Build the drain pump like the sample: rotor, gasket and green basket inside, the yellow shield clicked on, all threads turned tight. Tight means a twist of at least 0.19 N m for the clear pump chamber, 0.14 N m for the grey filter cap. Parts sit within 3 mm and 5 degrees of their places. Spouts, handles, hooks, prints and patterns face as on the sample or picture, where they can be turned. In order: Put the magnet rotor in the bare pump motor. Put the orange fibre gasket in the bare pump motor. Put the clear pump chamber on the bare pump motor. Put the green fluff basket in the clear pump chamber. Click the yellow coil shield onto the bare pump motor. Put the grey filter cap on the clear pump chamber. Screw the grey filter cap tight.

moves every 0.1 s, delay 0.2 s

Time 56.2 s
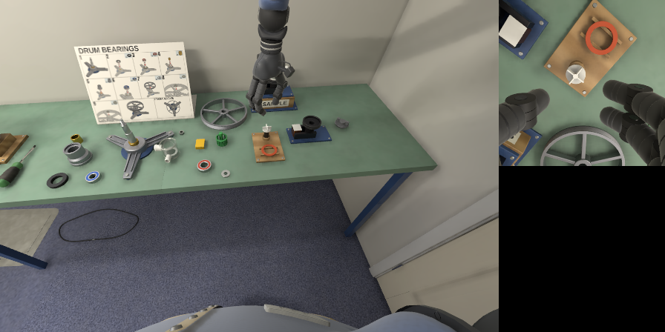C550 R518609408500600500428499430047t500459677i515528678m485528678e601481348

R500507500501493500500t500505500i500499500m500499500e498502502
R499503499t500511497i500490498m500490498
R499499499500499500500t500504500i500499500m500499500
Rt500510497i500493498m500493498
Rt500520493i500486495m500486495
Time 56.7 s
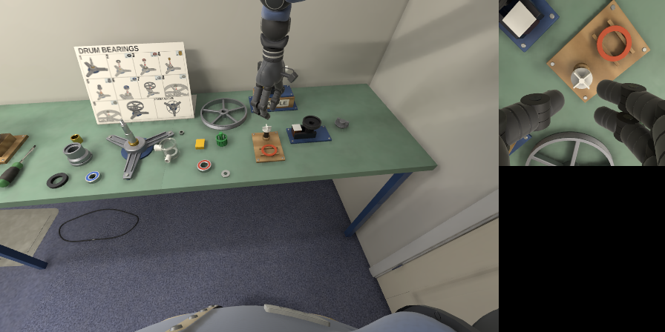C550 R519613409500600500437500423025t500474675i515521677m485521677e601482348

Rt500499501i500503501m500503501
R499499499
hold
R498498498
hold
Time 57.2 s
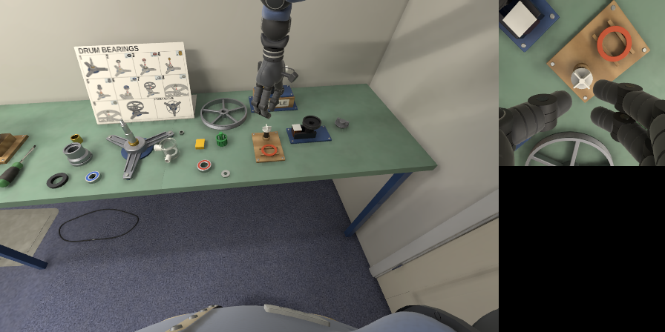C550 R519613409500600500437500423025t500475676i515523678m485523678e601482348

hold
hold
R498506498
R498514498500499499500
R498520498
R498522498
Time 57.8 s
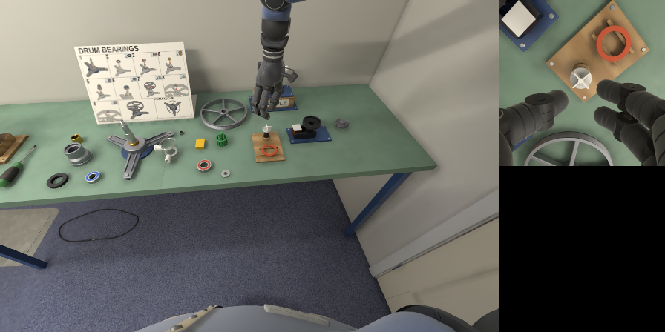C550 R519615409500600500437500423027t500474676i515524678m485524678e600484350

R499523499
R499522499e499514508
R499516499e499511506
R499511498e500508504
R499507498t500503499i500497499m500497499
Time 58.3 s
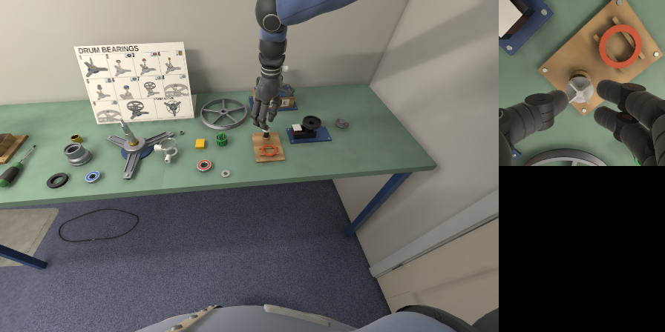C550 R519627408500600500437500422027t500474676i515524678m485524678e599491353

R499504499t500502500i500498500m500498500
Rt500503499i500497499m500497499
Rt500506498i500495498m500495498
Rt500503500i500497500m500497500
Rt500502501i500498501m500498501
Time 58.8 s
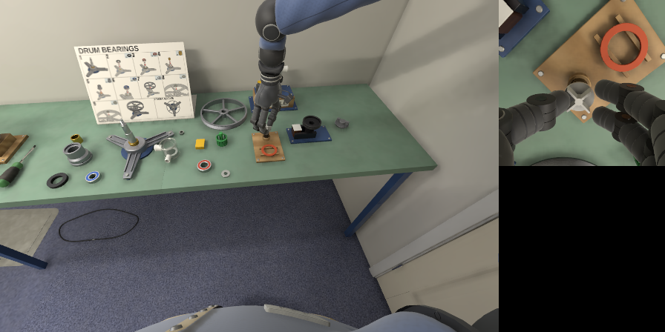C550 R519631408500600500437500422022t500477676i515521677m485521677e599492354

Rt500496501i500498501m500498501
Rt500496501i500496501m500496501
Ri500495500m500495500
Ri500495500m500495500
Ri500494500m500494500
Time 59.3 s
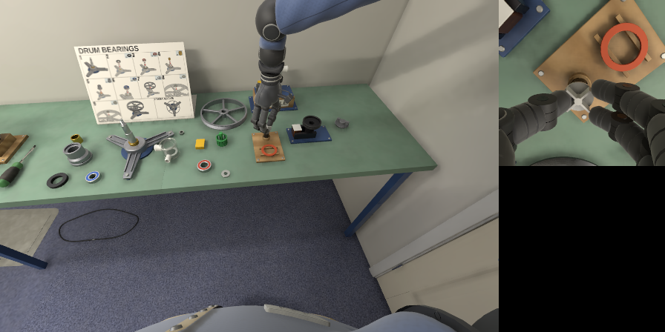C550 R519630408500600500437500422018t500476676i515517678m485517678e599492354

Rt500501500i500499500m500499500
Rt500506498i500498498m500498498
Rt500510496i500495497m500496497
Rt500512496i500493497m500493497
Rt500510497
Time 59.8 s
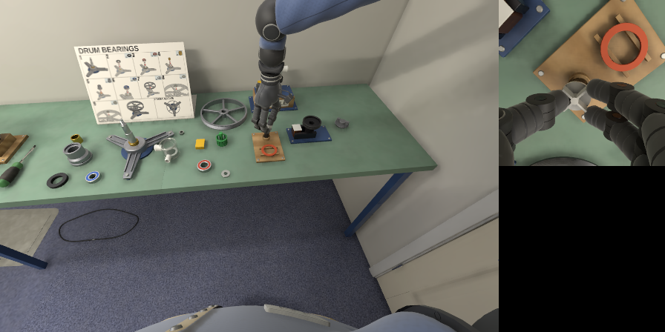C550 R519630408500600500437500422015t500477676i515514678m485514678e599492354

Ri500492497
Ri500490496m500496499
Rt500507498i500491497m500495499
R499498499m500495498
R499493499
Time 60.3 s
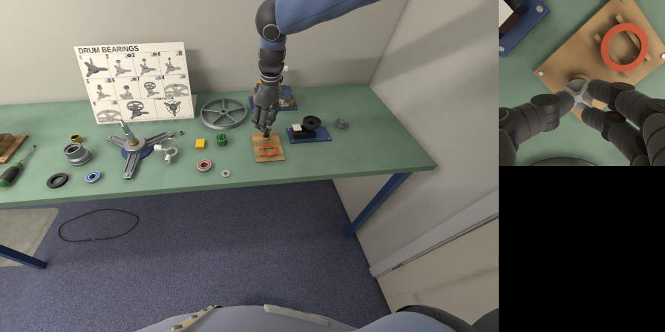C550 R519630408500600500437500422009t500481675i515514678m485510677e599492354

R499488499
R499484499
R501481499501501500500
R509475501501503500500
R520470503500505500500e516486487
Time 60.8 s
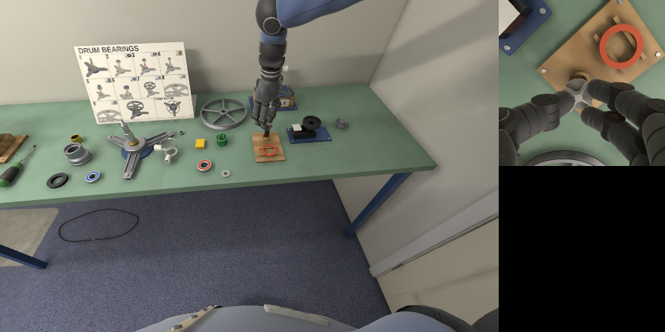C550 R519625408500600500437500423009t500481676i515514678m485510677e600489352

R532470505500508500500e528496487
R541472506500510500500e538507487
R548478508499512500500
R547485508499512500500
R535496506500509499500
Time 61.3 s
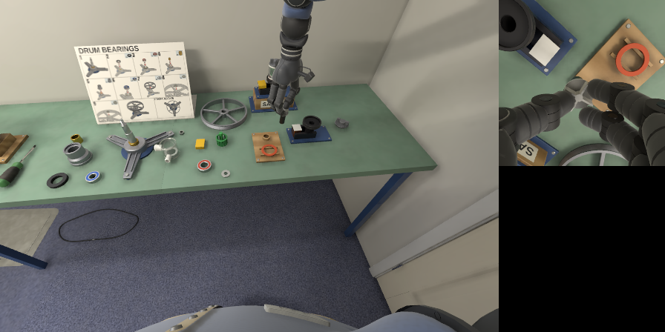C550 R535611411499600501427500432007t500481676i515514678m485507675e613486346

R521505503500506499500
R508506501500504499500
hold
hold
Rt500504498i500493497m500502501
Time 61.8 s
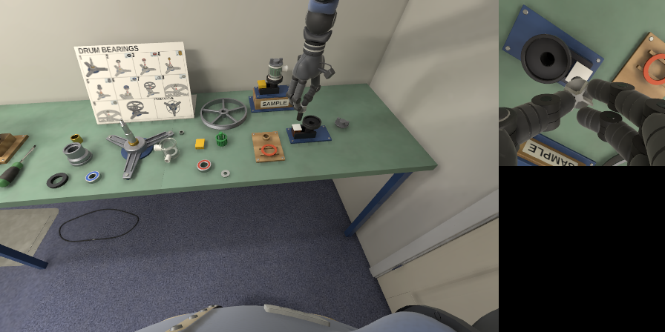C550 R549611414500600500418500442006t500481676i515514678m485506675e624489341

Rt500501499i500495498m500504502
hold
R507499501498500500500t500502499m500502501
R521499505494500499500e499502502
R528500507494501500500t500503500i500497499m500499500e500501501
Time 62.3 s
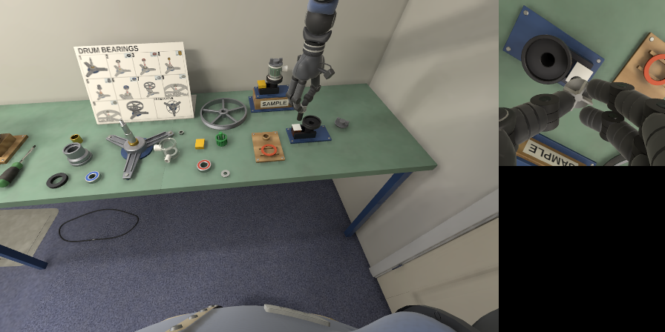C550 R550611414500600499418499442006t500482675i515511677m485509676e624489341

R523501505497501500500t500499502i500500501m500500501e505503499
R517502501t500501502i500498502m500498502
R510502499t500502501m500498501
R505503499500501499500t500504500i500497500
R501503500t500505500
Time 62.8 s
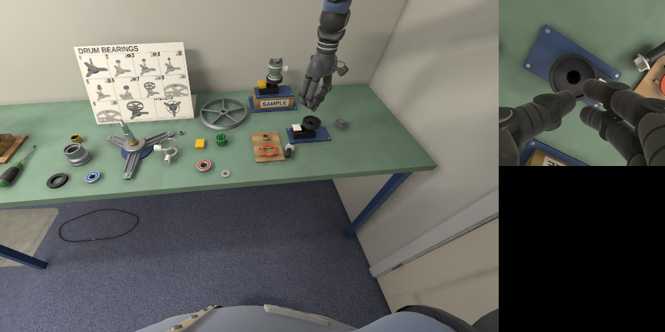C550 R561613416500600493418496443002t500484676i515509678m485508678e626490340

Rt500504500m500499500
R499499499t500504500
Rt500502500
R496496494503496500500t500499500i500502500m500503500
R491492486507490501500t500492501i500509501m500510501
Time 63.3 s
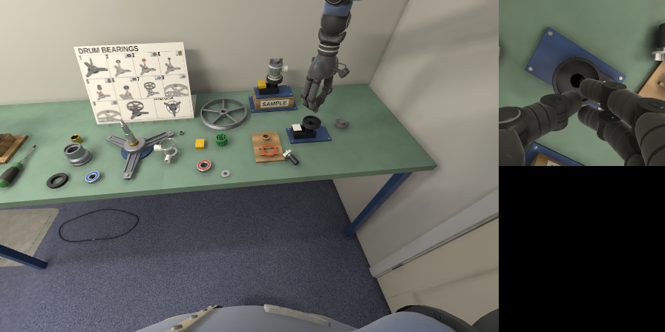C550 R562614416500600493417496444000t500490676i515507678m485507678e626490340

R484495473506486501500t500485500i500516500m500516500
R476503461503483501500t500486500i500516500m500516500e512507496
R472511457501481500500m500510500e510516502
R472517456500481500500m500505500e505513504
R474522457499481500500
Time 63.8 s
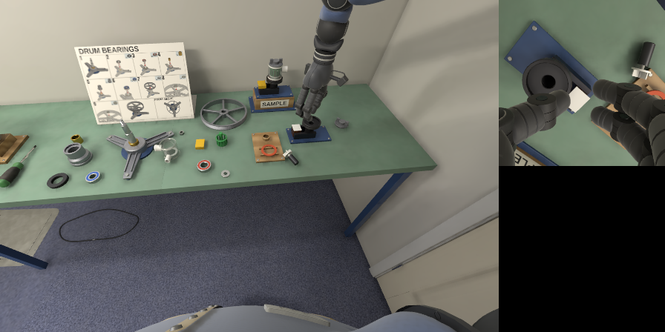C550 R553615401500600501436501423027t500474677i515524678m485524678e632491337

R475525459499481500500
R480525467499481500500
R486522479499481501500
R493515489499473501500e498504504
R498506496500461501500e496496500
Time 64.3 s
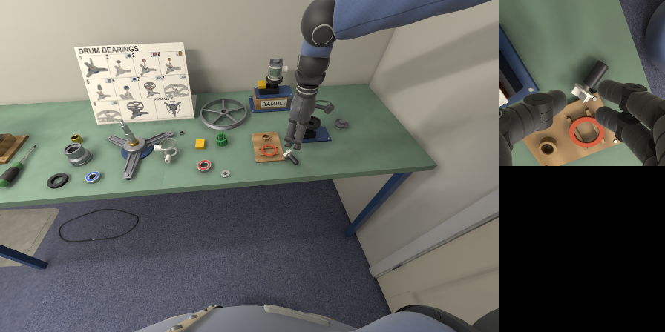C550 R541628383500600500467500405030t500473677i515525678m485525678e630496341

R499499499500454501500e497493498
R499497499500452500500
R499498499501452500500
R499499499501452500500e495492499
R499499499500451500500
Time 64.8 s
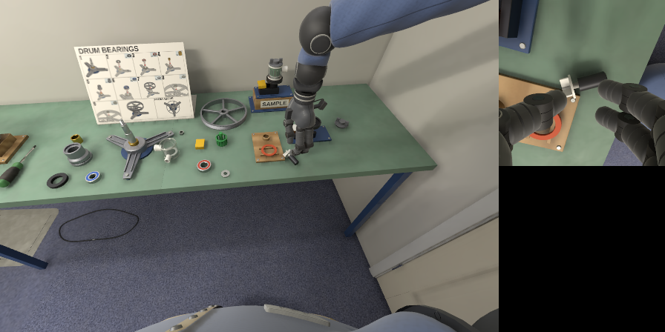C550 R541630382500600500548500412030t500473677i515525678m485525678e627492341

R498498499500451500500e494492499
R499499499500451500500e495491498
R499498499500452501500
R500498499501452500500e495491498
R500499499501451500500
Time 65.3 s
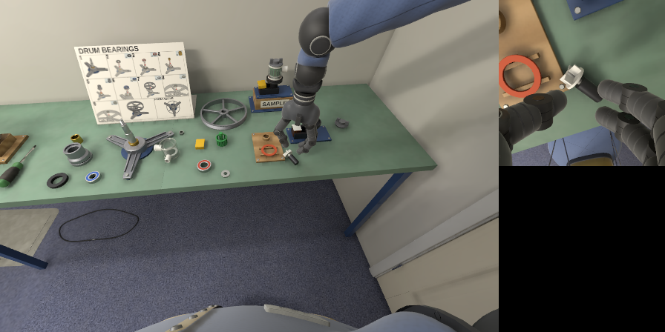C550 R541630382500600500599500485030t500473677i515525678m485525678e623486340

R499498499500452500500e493491498
R499498500500461500500
R499498500500480500500
hold
hold
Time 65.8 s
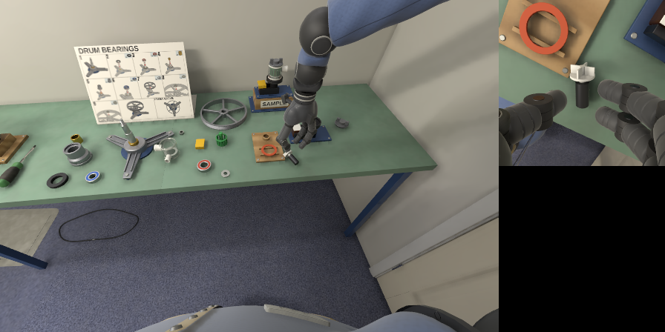C550 R541630382500600500583500555030t500473677i515525678m485525678e620481339

hold
R499505498495500496500e492511512
R500512498490499493500e482522523
R500515499487499491500e478529528
R500514498487499491500e475528527
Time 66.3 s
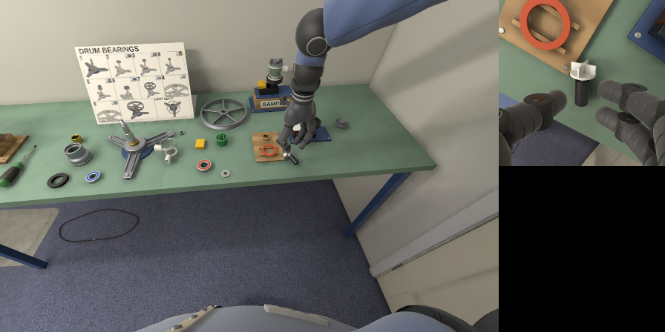C550 R541633382505600492583500556030t500473677i515525678m485525678e616485344

R500514497487499491500e468523526
R500513497489499491500
R500513497493500494500
R500511497t500501500i500499500m500499500
R501508498t500504499i500497499m500497499
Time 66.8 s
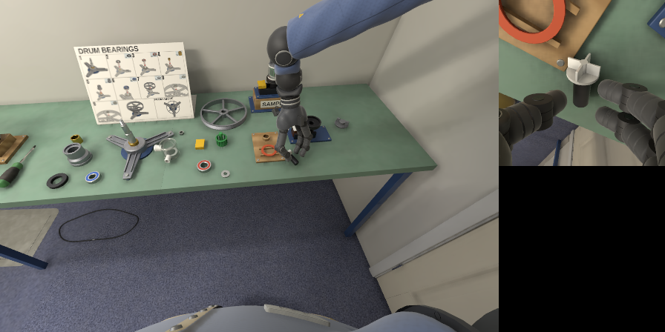C550 R542641380519594472582500557030t500473677i515525678m485525678e602496355

R500505499t500501500i500499500m500499500
R499502499
hold
hold
Rt500504500i500497501m500496500
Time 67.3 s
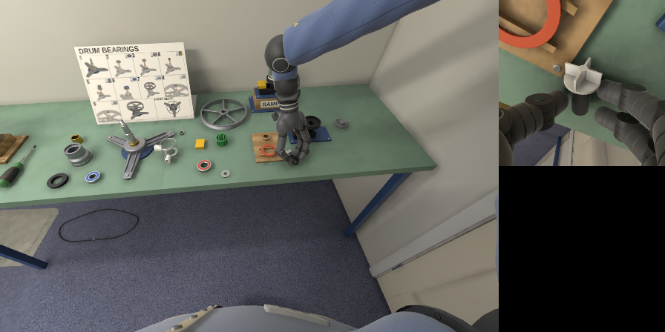C550 R543644380519594472583500556027t500475676i515524678m485524678e601498356

Rt500505500i500496501m500495500
Rt500505500m500495500
R498501499t500505500i500495500m500495500
Rt500505500i500494500m500495500
Rt500505500m500495500
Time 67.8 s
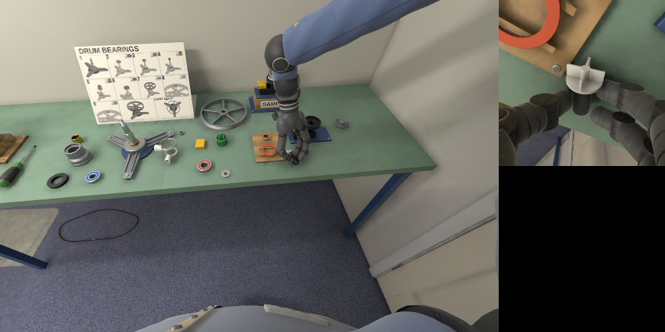C550 R543643380520594472583499556017t500480676i515522678m485519678e601498356

Rt500501500i500499500m500499500
Rt500504498i500496499m500497499
Rt500508496i500492497m500494497
Rt500511495i500490496m500492496
Rm500493497
Ri500490497
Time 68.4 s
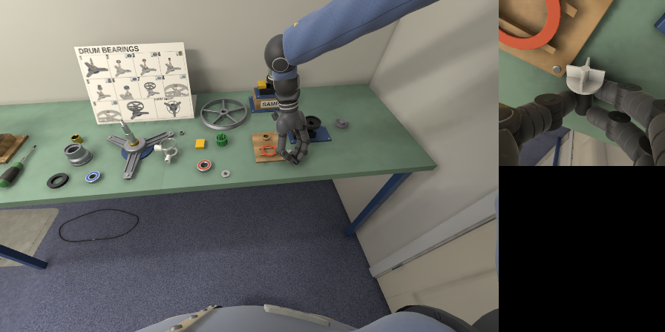C550 R543643380520594472583499556011t500484676i515520677m485515677e601498356

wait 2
R499495499
R499489499
R499484500503503502500t500508497i500492498m500495499
R498482502506507504500t500506498i500493498m500496499
R497480507508510505500t500507498e534504488
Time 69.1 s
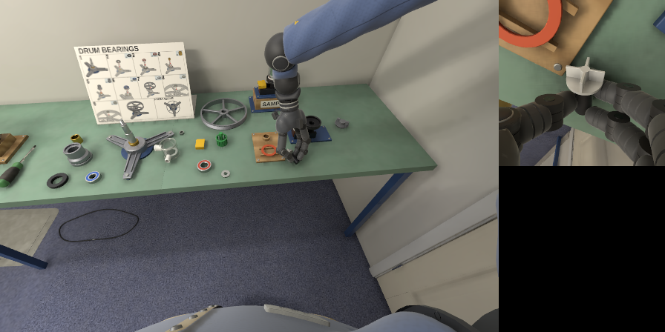C550 R543641380519594472583500556010t500484676i515519678m485514677e604495354

R495480513510512506500t500508497i500492497m500495498e539512488
R493482517511513506500t500510496i500491497m500494498e534511489
R493486519511513505500i500490497
R491489521511513504500t500510496
R490491521512513504500m500493498
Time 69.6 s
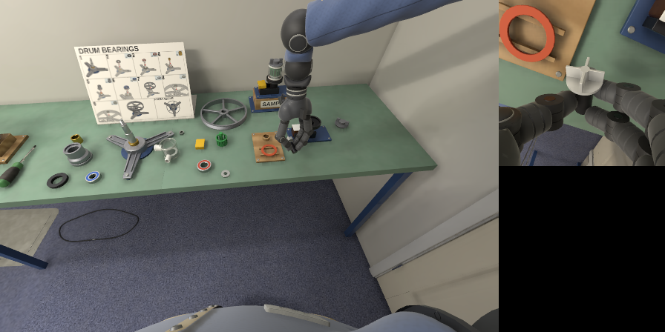C550 R540632387505599487593500538010t500484676i515519678m485514677e620498348

R491493522513513504500
R491494522514513504500
R491495521514512502500
R490497522514512502500
R489498522514512501500e495502504
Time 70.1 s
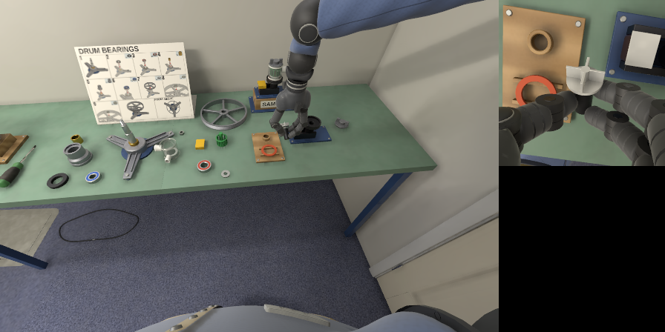C550 R535628400498599510599501514010t500484676i515519678m485514678e625499346

R490499522515512501500e490502506
R490499522515511500500e486502508
R490501522515511499500
R490502523516510498500
R489503522516510498500
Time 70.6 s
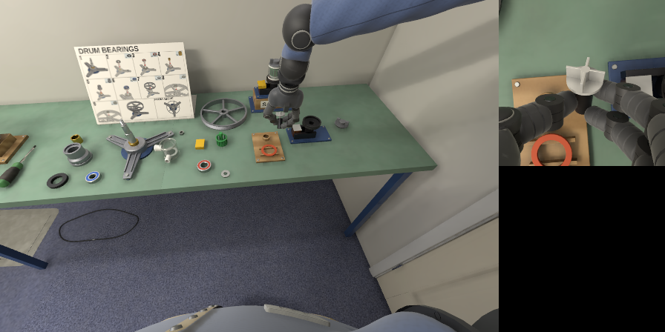C550 R531628414502594535600501492010t500484676i515519678m485514678e618499350

R489504521516509497500
R490505522517508496500
R490506522518507496500
R490508521518507496500e456510518
R490511520518505495500
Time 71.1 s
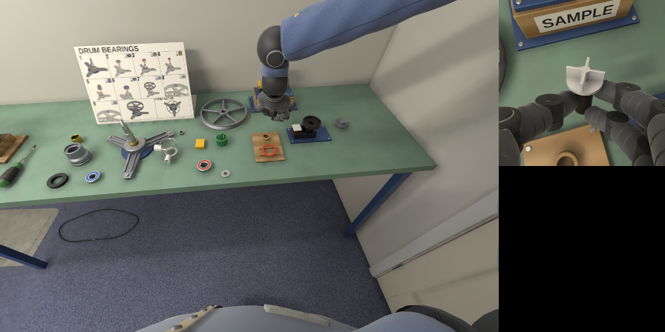C550 R526630427513579560597502476010t500484676i515519678m485514678e601502358

R490512519518504494500
R493515514517503494500
R495516509514502495500
R497511503509501497500
R498503500504500498500
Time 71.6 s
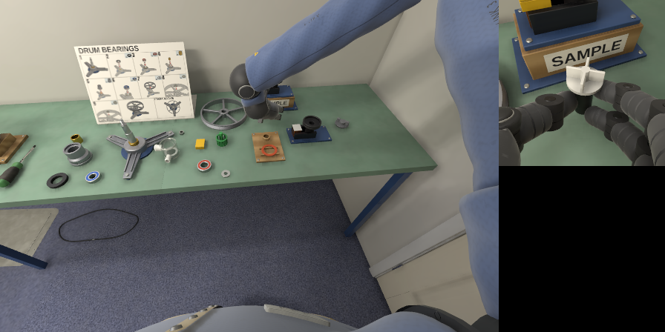C550 R522636438524556579595503469010t500484676i515519678m485514678e577512367

Rt500508497m500495498
Rt500506498i500492497m500497499
R498499498
R494503495t500507498i500492497m500497499
R490507491t500502500i500499501
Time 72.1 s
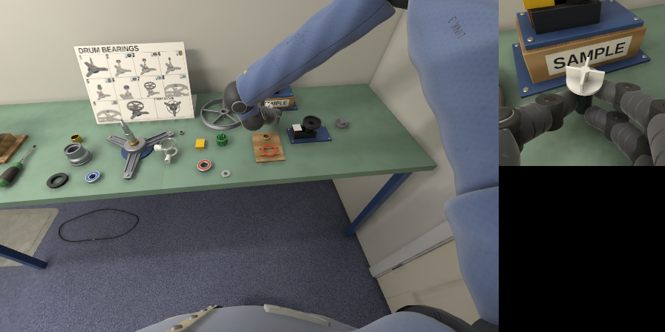C550 R522638439526551582595503469009t500485676i515519678m485513678e573513368

R491509492t500501500i500500501m500498499
R494507495t500495502i500504502m500503501
R497505497t500500501i500501500m500499500
R499503498t500502500i500499500m500498500
Rt500497500i500503500m500503500
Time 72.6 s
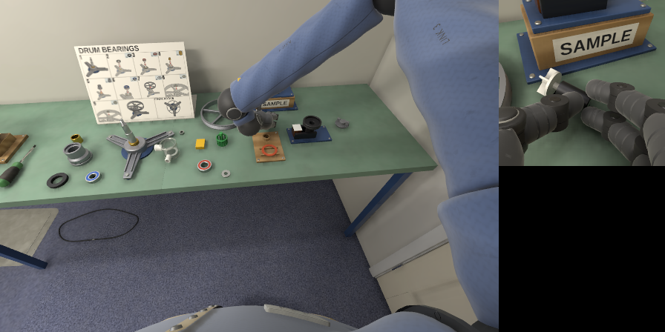C550 R519642436526551582595502469002t500488675i515514677m485511677e569517369

Rt500484501i500512501m500515501
Rt500477501i500519501m500522501
Rt500481501m500523503
Rm500521502
Rm500519502
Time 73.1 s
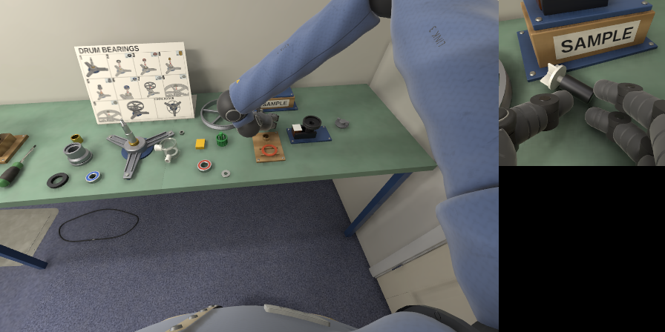C550 R518643436526551582595502469030t500472676i515528678m485521676e568517369

Rm500517502
R500501499499500501500m500514503
R500499500496501502500
R501497501492501503500
R502495502487501505500m500508502
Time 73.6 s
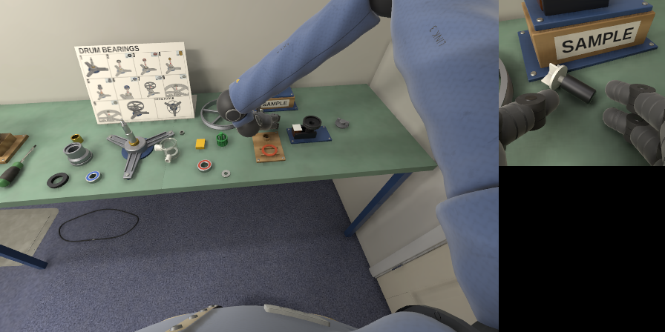C550 R518642436526552581595502469046t500465677i515533678m485535677e570517369

R501492502484502507500m500506502e537489492
R500490503483502507500m500501501
R499489503483502507500m500493499
R500490503483502507500m500491499
R500491504483502507500m500493499
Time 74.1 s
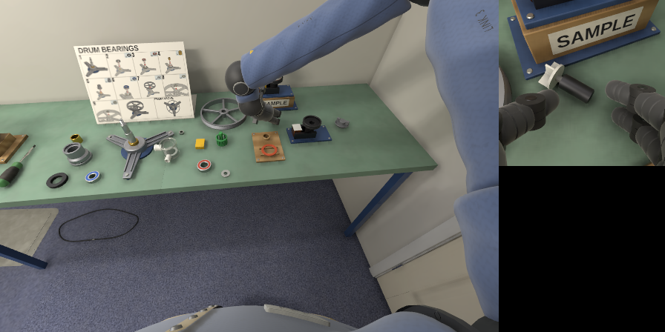C550 R519640437523573564593503464050t500465677i515533678m485543680e586511365

R501492504483502507500m500496499
R501493504483502507500
R500493503483502507500
R500494503483502507500
R500495503484502507500
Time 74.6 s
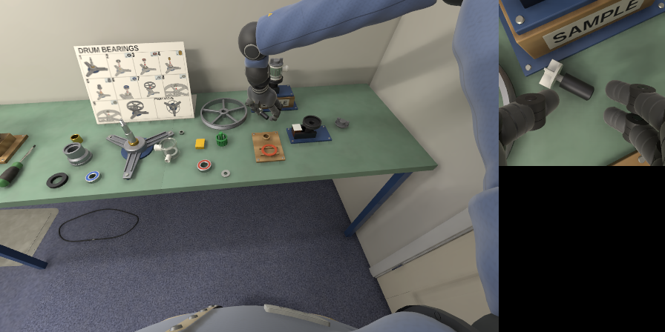C550 R519637439514592536591502459046t500465677i515533678m485534678e595512363

R501497503484502506500e496509504
R501497502483502506500
R500497502484502506500
R499498501490501504500
hold
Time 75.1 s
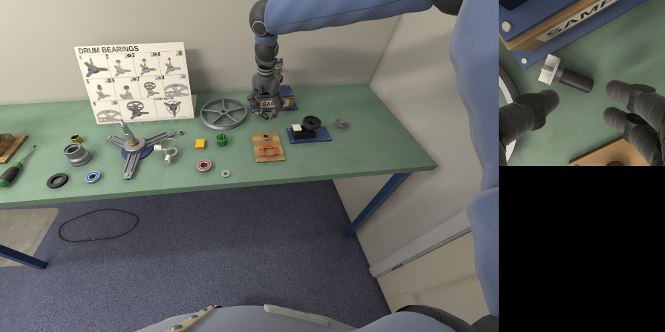C550 R519636440503600506589500455046t500465677i515533678m485534678e593517365

hold
hold
R500499499501482500500t500505500i500496500m500496500
R500499499501463500500i500495500m500495500
R499498499500456500500t500505500i500495500m500495500
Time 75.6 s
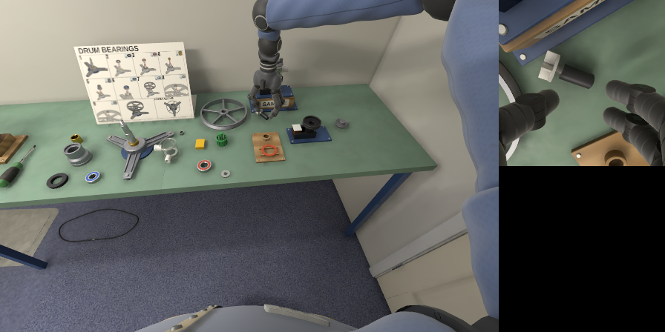C550 R519636440500600500591500458046t500465677i515533678m485534678e593516365

R499498499500456500500t500505500i500495500m500495500
R499498499500456500500i500496500m500495500
R499499499501457499500t500504498i500497499m500497499e487485498
R498500503502470497500t500514495i500490497m500490497
R498502506503483494500t500504499i500497499m500498499
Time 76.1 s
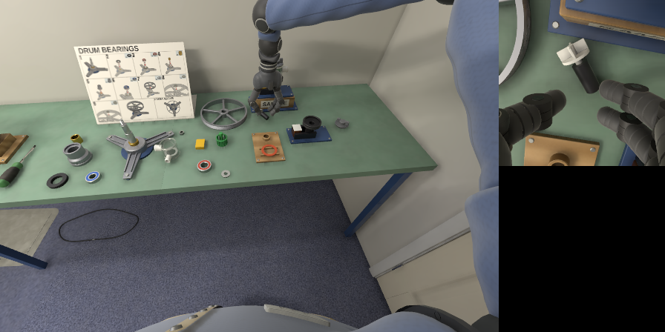C550 R519636440500600500593500538030t500473677i515526678m485526678e588508364

R498504507504489492500t500507498i500494499m500494499
R498504506504491492500t500493503i500504502m500504502
R498501503
R500499500501499498500
Rt500497501
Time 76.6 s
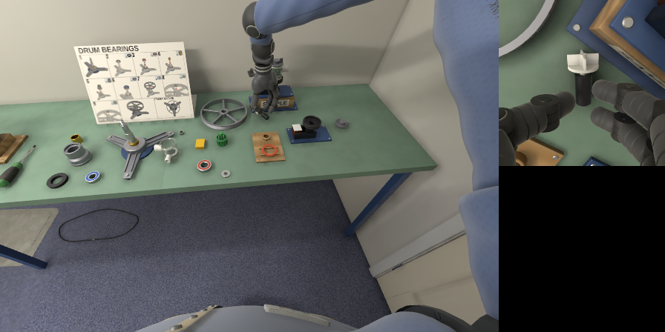C550 R519638443511599506577488563020t500479675i515521677m485522677e578505364

Ri500501500
R498500499
R498506500501499501500
R499511501501499502500
R501511501
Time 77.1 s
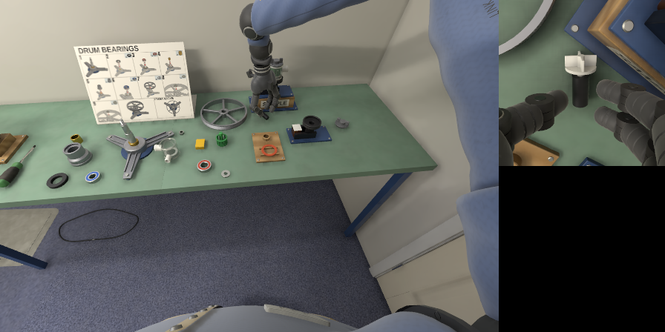C550 R519638444511599507576487563028t500474677i515524678m485524678e577505365

R500508500t500501500
R498505499i500499500m500499500
R498503499
hold
Rt500505500i500495500m500495500
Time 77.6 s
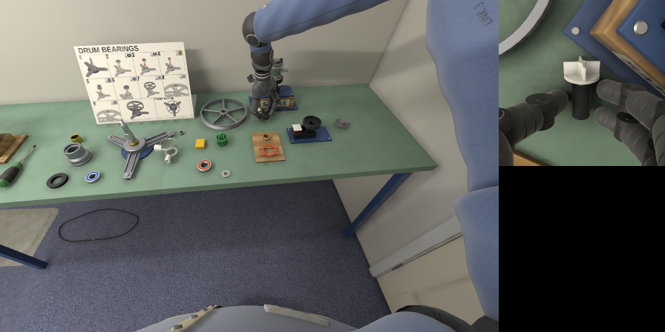C550 R519644444510599507576488564026t500475677i515524678m485524678e578509366

hold
Rt500505500i500495500m500495500
Rt500505500i500495500m500495500
Rt500501500i500499500m500499500
Rt500503499i500498499m500498499
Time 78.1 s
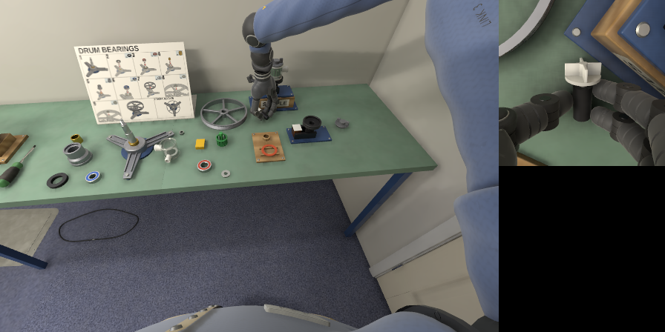C550 R519644444510599507576488564017t500480677i515519678m485519678e578509366

Rt500504498i500497498m500496498
Rt500506498i500495498m500495498
R500499496
R501497490i500496499m500496499
R503496482500502500500
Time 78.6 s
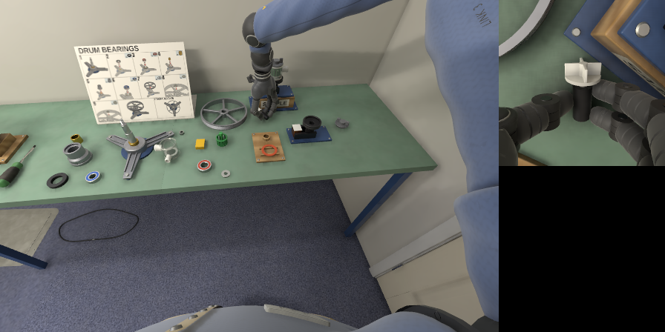C550 R519644444510599508576488564015t500481676i515519678m485519678e579509366

R504496475500503500500
R505498475500503500500
R502501483500502500500
R500502492t500502499i500498499m500498499
R499501497499501499500t500500499i500499500m500499500
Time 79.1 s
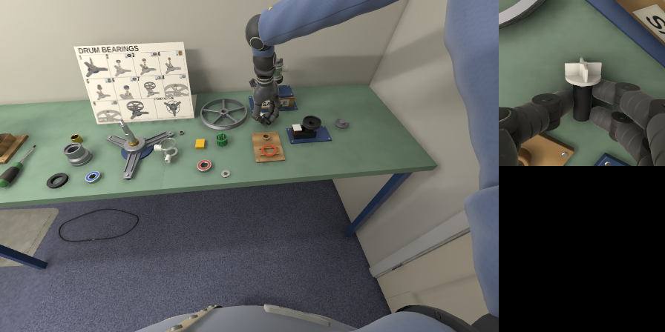C550 R521643434510599508578488561016t500481677i515519678m485519678e585506364

Rt500498500i500501500m500501500
Rt500497500i500503500m500503500
Rt500495501i500504500m500504500
Rt500494501i500504500m500504500
Rt500493501
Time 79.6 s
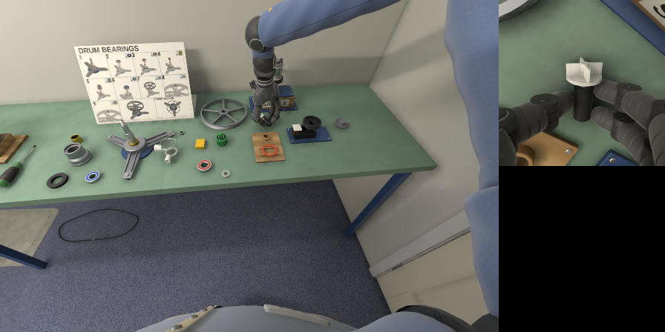C550 R522644433511599507579488560020t500480676i515522678m485522678e585506364

Rt500493501m500501500
Rt500493502
hold
R499500500498501498500t500494502
R498500501494503495500
R496501502491504493500
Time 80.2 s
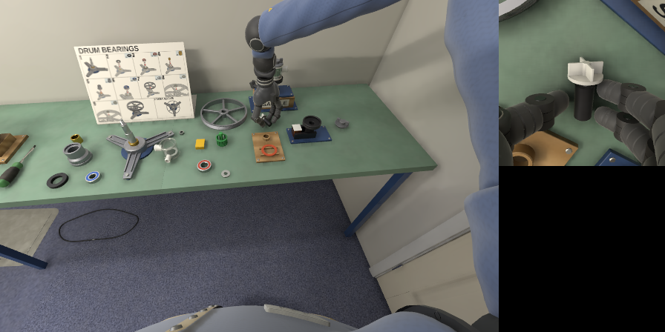C550 R522644433511599506579488560027t500475676i515524678m485525678e584506364

R495501502490504492500
R497501502490504491500
R497502501490505491500
R497502501490505491500e442519505
R497503501490505491500e433519502
